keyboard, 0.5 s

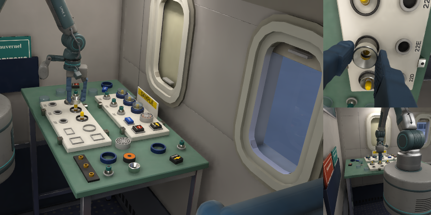R -318 677 1513, -3 100 -1, -98 -4 -20, 38. Base. Camera 755, 4 41 91, 100 -9 0

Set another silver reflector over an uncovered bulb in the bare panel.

> f25 s1 x3
